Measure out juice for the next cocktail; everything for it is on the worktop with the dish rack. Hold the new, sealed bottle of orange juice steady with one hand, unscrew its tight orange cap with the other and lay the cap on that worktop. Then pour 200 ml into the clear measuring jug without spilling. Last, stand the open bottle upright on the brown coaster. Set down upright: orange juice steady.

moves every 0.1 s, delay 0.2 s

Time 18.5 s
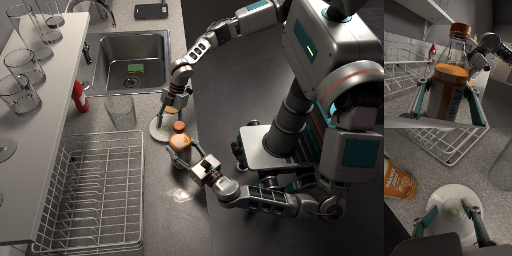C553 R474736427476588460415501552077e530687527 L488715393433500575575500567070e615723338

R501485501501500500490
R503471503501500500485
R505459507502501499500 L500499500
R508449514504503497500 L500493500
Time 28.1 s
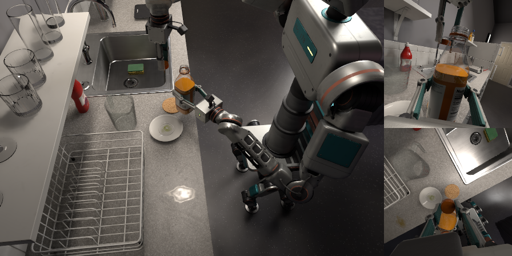C553 R471677463498600499522501598039e532625521 L491702453431500572572500569070e599733359

R483569509499504501500
R483569510499504502500
R482569510
R482568510500503501500
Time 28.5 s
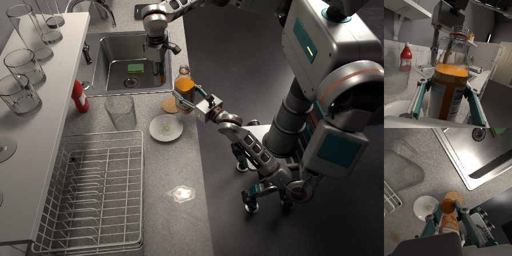C553 R465699466497600499526502596039e528637525 L491702453431500572572500569070e599733359

R482564510500503501500
R483558509
R485547508
R489536506
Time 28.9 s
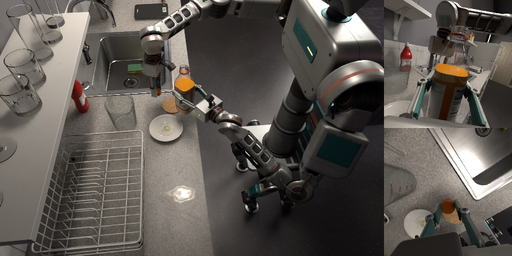C553 R460719469497600498529503596039e526650524 L491702453431500572572500569070e599733359

R493526504
R496518502
R499511501
R500505500500500501521
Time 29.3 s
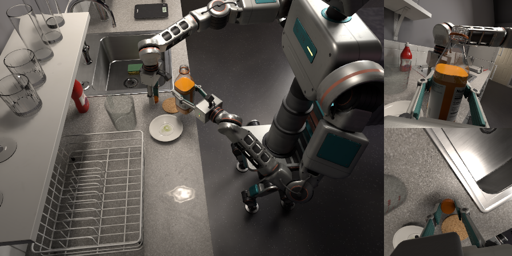C553 R455734471496600498531503595039e527659520 L491702453431500572572500569070e599733359

hold
hold
hold
hold
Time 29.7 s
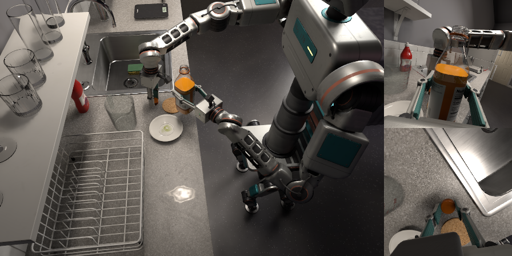C553 R455738471495600498531503595048e527661520 L491702453431500572572500569070e599733359

hold
R501499500
R501493500
R501485500 L500498500
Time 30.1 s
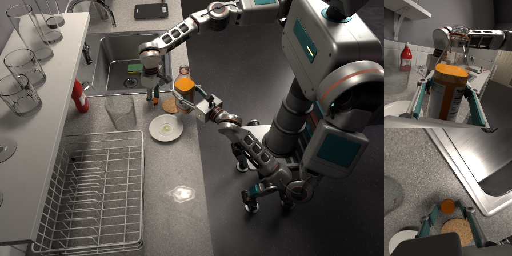C553 R455738471495600498531503595060e527661520 L491702453431500572572500569070e599733359

R501471501 L497498500502501498500
R503461504 L492499500503502496500
R507456516 L484499501506504493500
R512456530 L477500501508506490500
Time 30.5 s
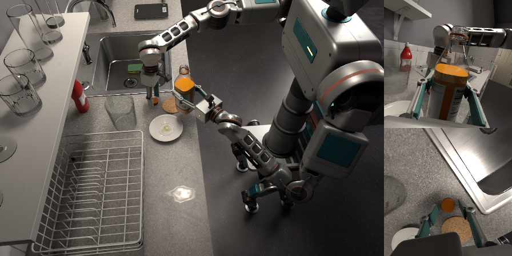C553 R455735471495600498531503595060e526658521 L491702453431500572572500569070e599733359

R518463544 L472500501511508487500
R521471554e500477577 L469500501512508484500
R524477559e505481578 L469499499513508482500
R524480560 L470499500513507481500
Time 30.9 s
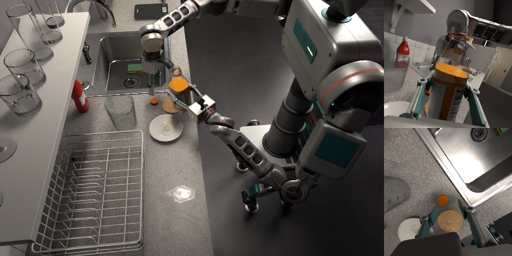C553 R458720478494600498531503595060e525648535 L485702454436500577576487564070e592729357

R522482556 L471498500513507481500
R519485549 L472499501513506481500
R515488538 L473499500513506481500
R511492527 L474500500513506480500
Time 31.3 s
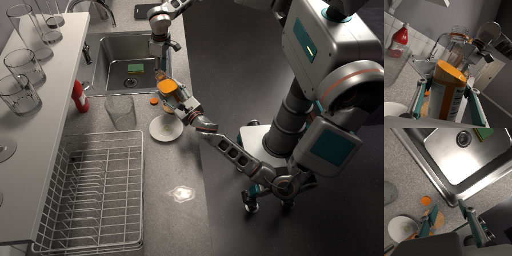C553 R464713497494600498531504595060e526642559 L475703454443501582576463553070e583725360

R507495516 L475499500513505480500
L475498500512505479500
L476499501511505479500
L476498500511504479500
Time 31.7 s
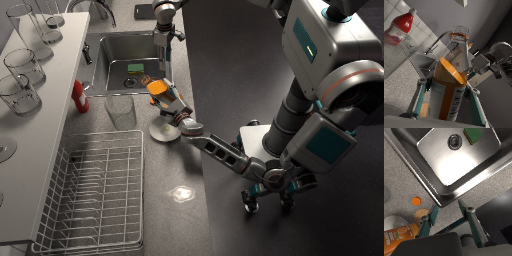C553 R468710507494600498531504595060e530639570 L466703454449500586569441541070e575722365

L479499501510504481500
L481499500509503483500
L486499500507503486500
L490499500505502490500
